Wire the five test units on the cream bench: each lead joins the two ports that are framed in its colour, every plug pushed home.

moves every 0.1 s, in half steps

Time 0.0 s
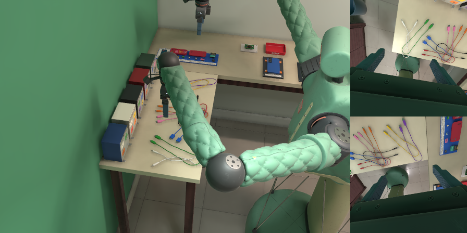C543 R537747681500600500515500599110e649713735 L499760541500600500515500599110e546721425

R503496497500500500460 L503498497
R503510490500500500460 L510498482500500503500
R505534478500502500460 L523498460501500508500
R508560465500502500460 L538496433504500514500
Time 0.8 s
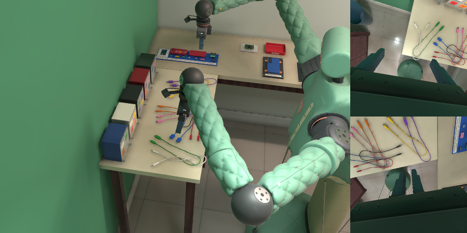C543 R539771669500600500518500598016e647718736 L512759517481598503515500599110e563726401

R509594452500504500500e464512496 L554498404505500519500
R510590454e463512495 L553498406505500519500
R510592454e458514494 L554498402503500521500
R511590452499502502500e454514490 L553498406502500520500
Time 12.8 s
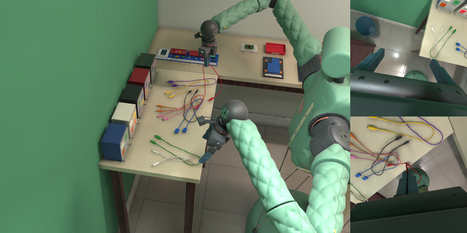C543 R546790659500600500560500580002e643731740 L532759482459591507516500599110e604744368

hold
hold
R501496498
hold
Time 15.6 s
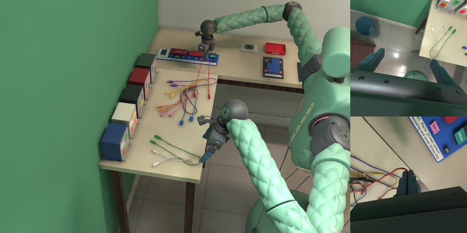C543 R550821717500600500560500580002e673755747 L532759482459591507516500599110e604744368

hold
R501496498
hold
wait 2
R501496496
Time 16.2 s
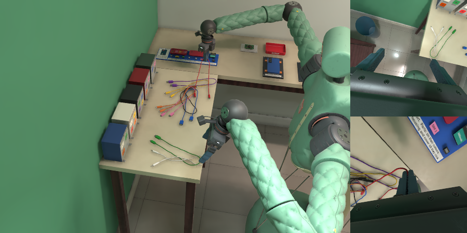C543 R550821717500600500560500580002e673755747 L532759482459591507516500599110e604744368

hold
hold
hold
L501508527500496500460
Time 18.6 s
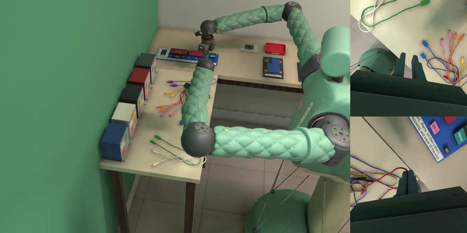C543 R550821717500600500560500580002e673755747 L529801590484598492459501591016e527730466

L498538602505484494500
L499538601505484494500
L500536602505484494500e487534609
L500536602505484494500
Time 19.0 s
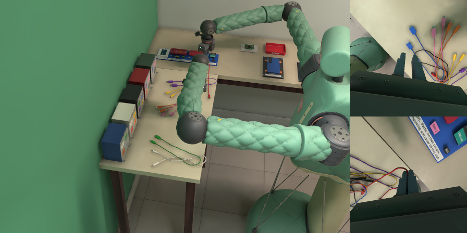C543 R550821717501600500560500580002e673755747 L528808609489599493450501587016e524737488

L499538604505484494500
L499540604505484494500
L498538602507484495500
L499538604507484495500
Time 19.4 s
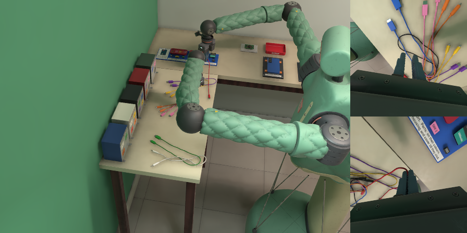C543 R550821717500600500560500580002e673755747 L528818635496600496439501579016e523745509

L499538601505484497500
L500544594505486497500
L500550581505486497500
L500550552505490497500
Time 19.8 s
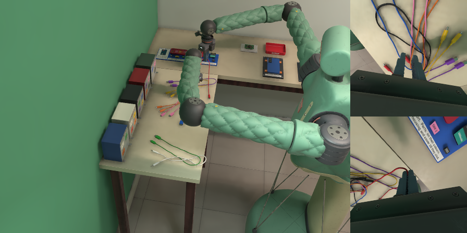C543 R550821717500600500560500580002e673755747 L528828654499600498431501572016e526754527

L499544523504494498500
L499526504
hold
hold
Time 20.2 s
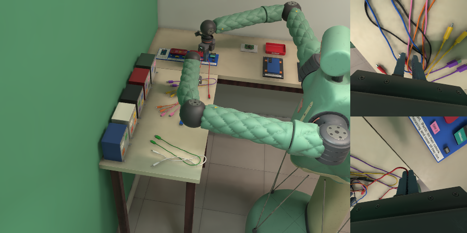C543 R550821716500600500560500580002e673755747 L527834656500600499429500571016e527758530

hold
hold
hold
L500496494
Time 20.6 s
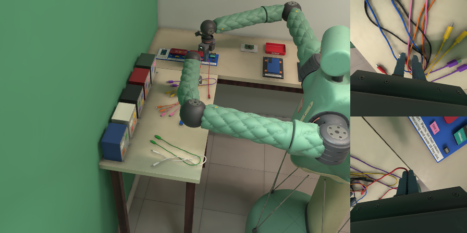C543 R550821717500600500560500580002e673755747 L527834656500600499430500571016e527758530

hold
hold
hold
L503498497500500500497
L503502497500498500500
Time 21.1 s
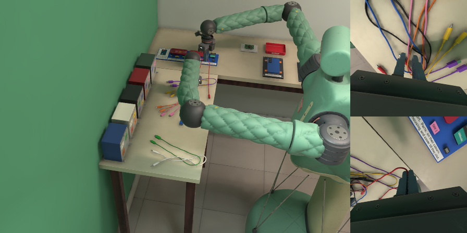C543 R550821717500600500560500580002e673755747 L527833655500600499430500571016e527758530

L501506498500496500500
L501508498
L501508498500496500500
L501508498
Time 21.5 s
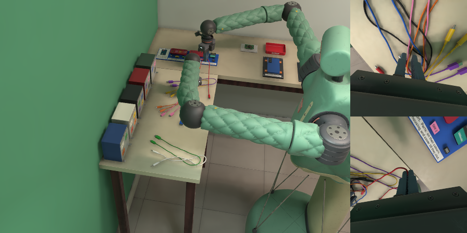C543 R550821717500600500560500580002e673755747 L527836655500600499428501569013e527760530

L503508500502496501500
L503508500
L503508497501496498500
L501508498
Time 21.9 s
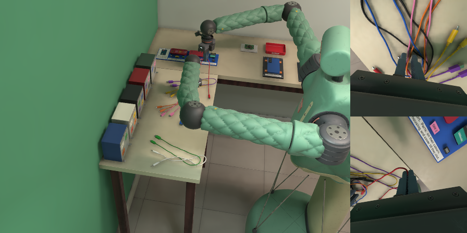C543 R550821717500600500560500580002e673755747 L527838655500600500426500567013e527761530

L501510498
L503510500
L503508497
L501508498
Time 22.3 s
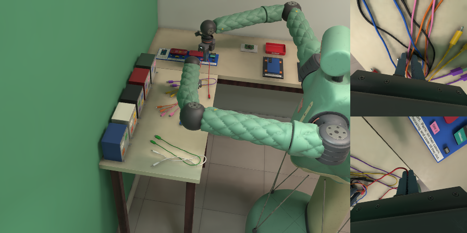C543 R550821717500600500560500580002e673755747 L527841656501600500426500567013e527763530

L501508498
hold
L501498498
hold
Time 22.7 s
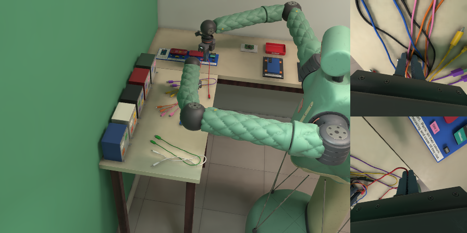C543 R550821716500600500560500580002e673755747 L527841655500600500426500567013e527763530

hold
hold
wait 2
L501498498500500500487
hold
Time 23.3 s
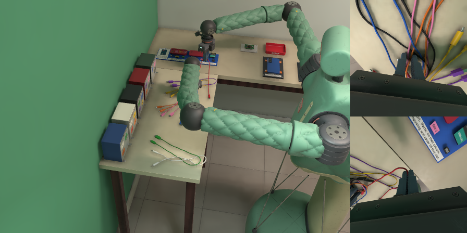C543 R550821717500600500560500580002e673755747 L527841655500600500426500567013e527763530

hold
hold
hold
hold
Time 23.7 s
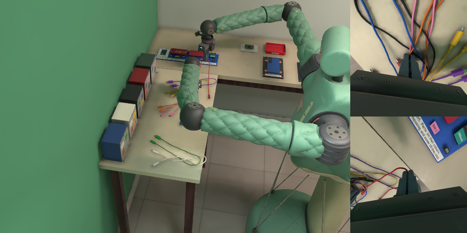C543 R550821717500600500560500580002e673755747 L527841656500600500426501567003e527763531

hold
L501496496
L501496493
L499494489
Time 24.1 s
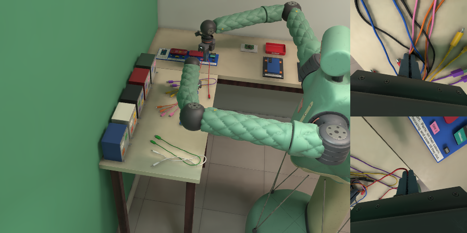C543 R550821717500600500560500580002e673755747 L527841655500600500426500567003e527763530

L499494486502500501500
L499494486
L499496486
L499496486
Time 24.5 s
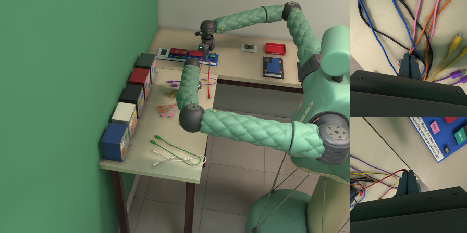C543 R550821716500600500560500580002e673755747 L527841653500600501426500567003e526762527

L497494485
L499494486
L499494486
L500496487
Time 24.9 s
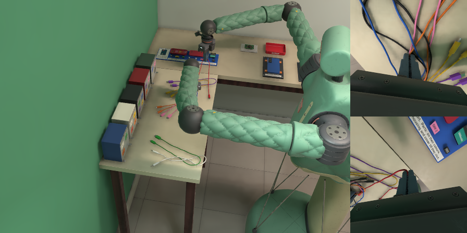C543 R550821717500600500560500580002e673755747 L526840650500600501426500567003e525762525

L499496486
L500496484
L499496486
L499496486
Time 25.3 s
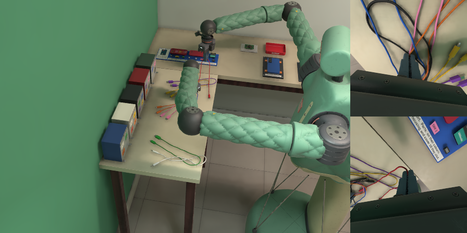C543 R550821717500600500560500580002e673755747 L526840647500600500426500567003e525762522

L500496487
L500496487
L500496487
L499496486
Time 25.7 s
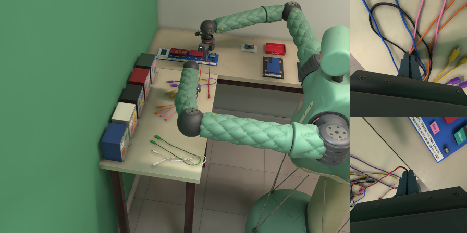C543 R550821717500600500560500580002e673755747 L525840645500600500426500567003e524761520

L499496486
L500496487
hold
hold
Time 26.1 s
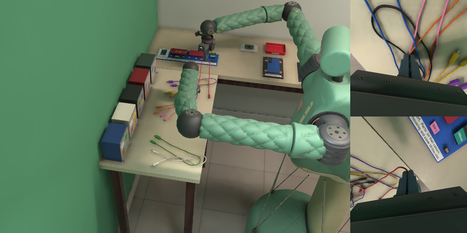C543 R550821717500600500560500580002e673755747 L525840643500600500426500567003e524761518

L501496498
hold
hold
hold
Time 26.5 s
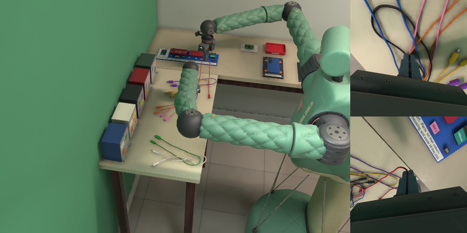C543 R550821717500600500560500580002e673755747 L525840643500600500426500567003e524761518

L500496479
L498498459
L497498448
L497498448
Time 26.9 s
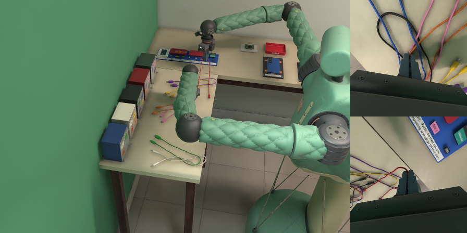C543 R550821716500600500560500580002e673755747 L524840637500600501426499567003e523761512

L497496448
L497496448
L496498452
L496498458
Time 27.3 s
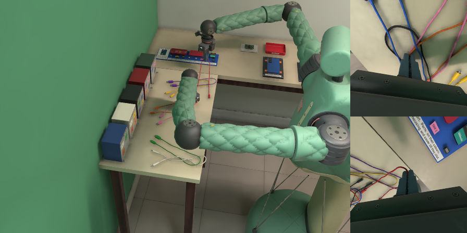C543 R550821717500600500560500580002e673755747 L523840626500600501426500567003e522760502

L499498473
hold
hold
hold
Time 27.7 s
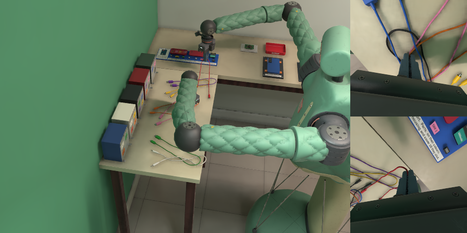C543 R550821717500600500560500580002e673755747 L523840624500600500426500567003e521760499

hold
L501496496500500500510
L501492496500500500509
L501466498
L501436498
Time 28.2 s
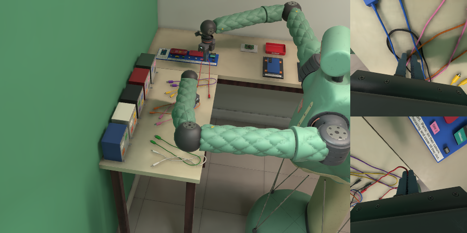C543 R550821717500600500560500580002e673755747 L523838623500600500426500567012e521759499

L502408488
L505398473e503446481
L505412441499506502500e503448456
R501492496 L505432413496512505500e504460436
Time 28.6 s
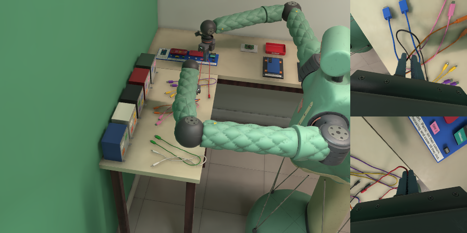C543 R550821717500600500560500580002e673755747 L523821620500600500426500567012e522747492

R501472490 L506460393493518505500
R500450484 L506474387492522506500
R501438480 L507482386492524506500
R502430478 L507480383492526509500
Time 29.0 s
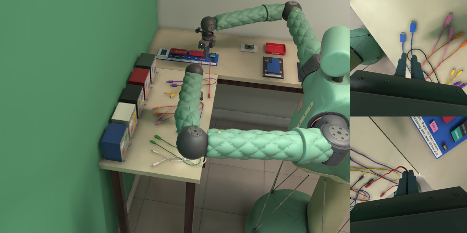C543 R550813714500600500560500580002e673754747 L524813595494600496438500578012e524742472

R501430474 L507480386492526509500e521482410
R500428472 L508480384492526509500e526480407
R501434467 L509480387494524508500e530484405
R498434465 L507482386495524509500
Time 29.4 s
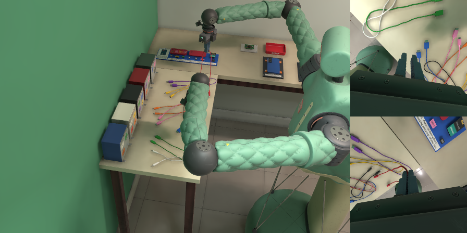C543 R550799709500600500560500580002e671752747 L526809572486599493453500588012e530737450

R497434461 L506480385495524509500
R498438459e470468496 L506480387495524509500
R498442456 L507480389495524509500
R497444453 L507480389497524510500e561500397
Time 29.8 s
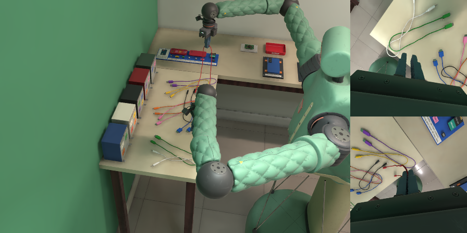C543 R549786700500600500560500580002e666746746 L527805548479597494470500595012e541736426

R497446448 L507480386497524510500e570504392
R494446445 L507480389497524510500e576508394
R494450445 L507480389498524512500e587514390
R492454444 L507482389498524512500
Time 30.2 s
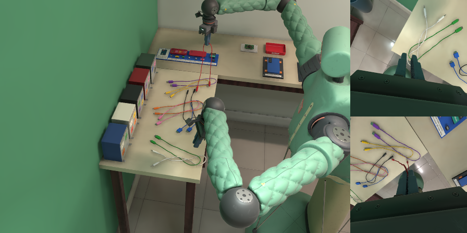C543 R548777691500600500560500580002e660740745 L528802528471596496485500599012e558737402

R494456442 L507480386498524512500
R492456441 L506480390499524510500
R492458441 L506480390499524510500
R492458438e453456481 L507482389499522510500
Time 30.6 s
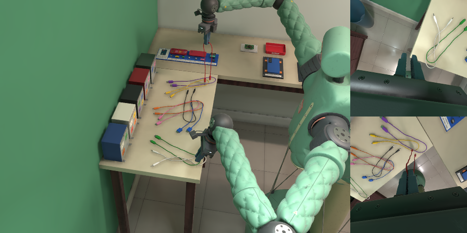C543 R546767678500600500560500580002e652734742 L529798501462593502506500600012e584745379

R492460438 L508482394501520508500
R492462438 L505482400501516508500
R492468444 L506486419500510506500
R493472452 L503490440
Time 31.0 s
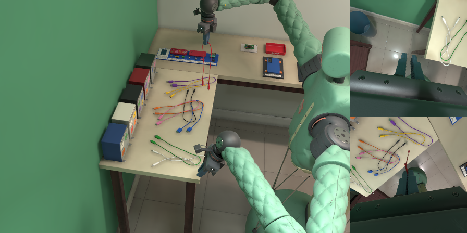C543 R544760665500600500560500580002e644726739 L530795481458590508517500598012e610754365

R495484475 L502492470
hold
hold
hold
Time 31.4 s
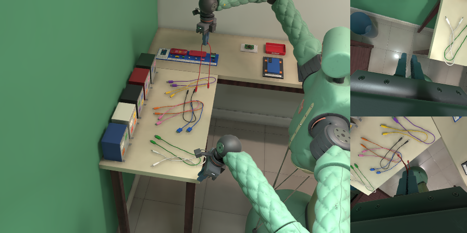C543 R543758661501600500560500580002e642724737 L530794477458590508518500598012e615756363

hold
L503498500
hold
R504498501 L503498503
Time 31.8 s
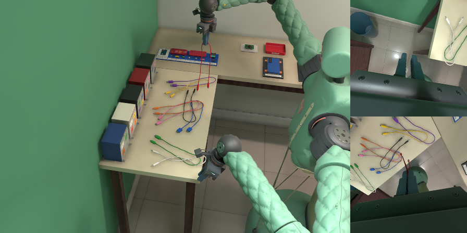C543 R543758661500600500560500580002e642724737 L530794477458590508517500598012e615756363

hold
L503498503
hold
hold
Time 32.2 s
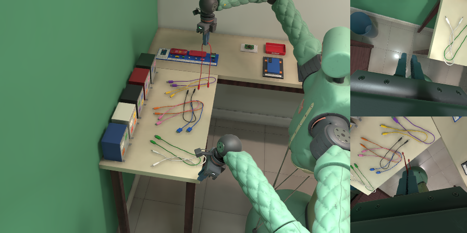C543 R543758662500600500560500580002e642724737 L530795478458590508517500598012e614756363

hold
hold
hold
hold
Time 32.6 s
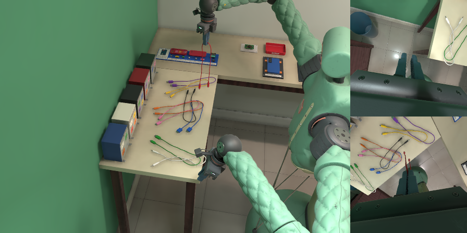C543 R543758662500600500560500580002e642724737 L530795478458590508517500598012e614756363

hold
hold
hold
hold
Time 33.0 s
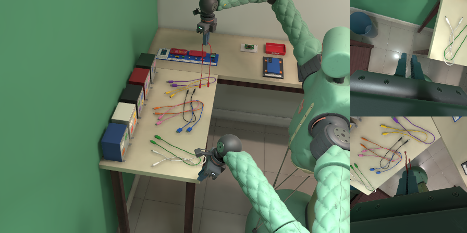C543 R543758662500600500560500580002e642724737 L530795478458590508517500598012e614756363

hold
hold
hold
hold
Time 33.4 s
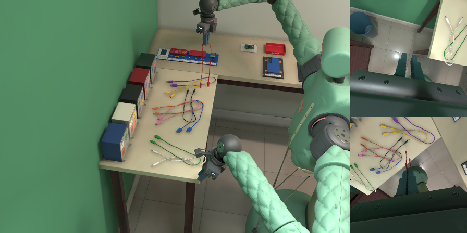C543 R543758662500600500560500580002e642724737 L530795478458590508517500598012e614756363

hold
hold
hold
hold
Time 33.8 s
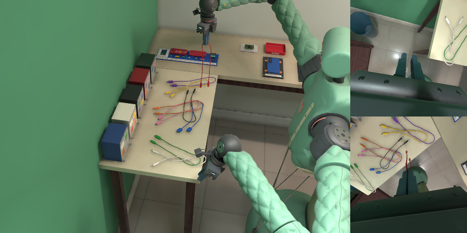C543 R543758662500600500560500580002e642724737 L530795478458590508517500598012e614756363

hold
hold
hold
hold
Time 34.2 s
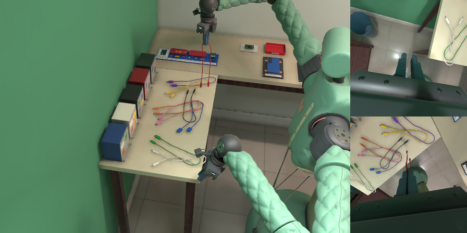C543 R543758662500600500560500580002e642724737 L530795478458590508517500598012e614756363

hold
R498498493500502503500
R490498484500504503500
R482498472500504500500e464478483
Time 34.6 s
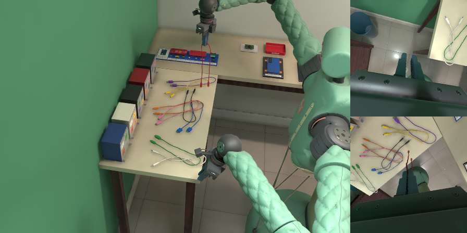C543 R542758659499600500562500579002e641724737 L531795478458590507517500598012e614756363

R474500463500506500500e454472477
R467500452500510500500
R459500442500512500500
R452500433499512502500
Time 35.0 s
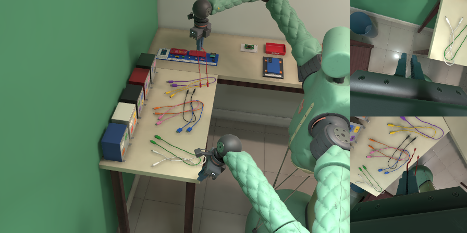C543 R534759649500600500567500574002e631718732 L530795478458590507517500598012e614756363

R445500425499514502500e416464451
R439500415499518502500e408458438
R432500404502518501500e399458428
R430502402502518501500e397468424
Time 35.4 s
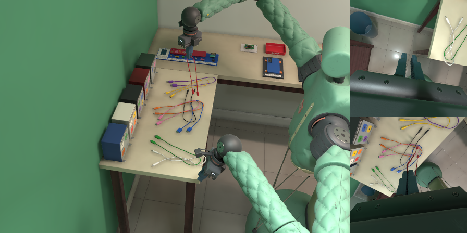C543 R520760630500600501576499566002e613710720 L530795477458590507517500598012e614756363

R429500401499520502500e401472419
R431500405499520502500e406476416
R431502405499520502500e407482412
R431502405499518502500e410486409
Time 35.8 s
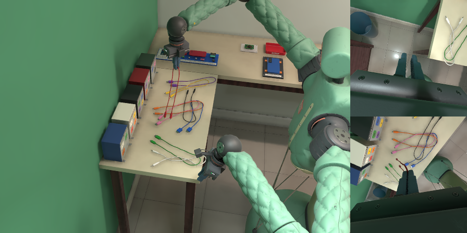C543 R506760612500600501583499555002e594704703 L530795477458590508517500598012e614756363

R429500404499518502500e411490404
R428500403499520502500e413492398
R429502404499520502500e418496395
R430502402500518503500
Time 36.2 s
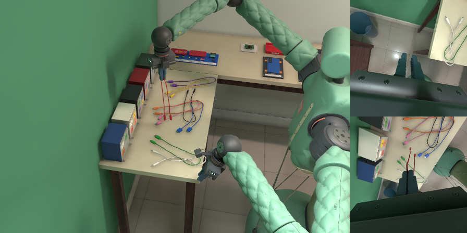C543 R491761591500600500590500543002e578700683 L530795477458590508517500598012e614756363

R432500404500518503500
R434502405499520502500
R437506408499520502500e433514384
R449514415499518502500e444516393
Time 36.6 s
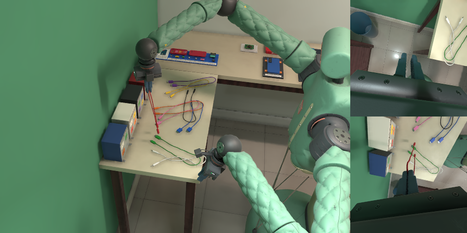C543 R475763568500600500596500529002e565701662 L530795477458590508517500598012e614756363

R462520424500518503500e453518406
R479530435499518502500
R495536446499516502500
R515546455500514500500
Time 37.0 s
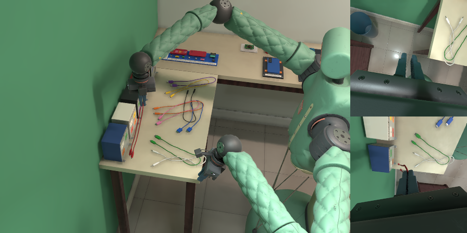C543 R471770554500600500599500516002e558704648 L530795477458590508517500598012e614755363

R530552465500512500500
R547560475500510500500
R561566486500508500500e493516505
R577570499e499514517
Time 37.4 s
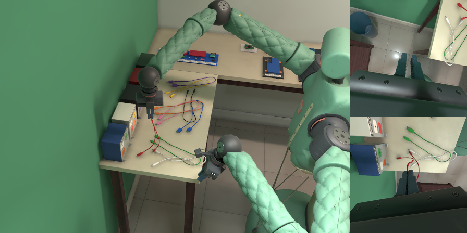C543 R481784549500600501600500510002e557706648 L530795477458590508517500598012e614755363

R590576505500504500500e501516527
R594580509e501520530
R592580509e499520526
R590580511e498524522
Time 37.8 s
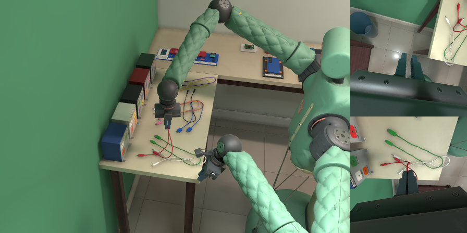C543 R499801551499600501600501508002e559707655 L531795477458590508517500598012e614755363

R592582509e496526517
R590586508e493528512
R584588508e489530507
R574582508e486532501
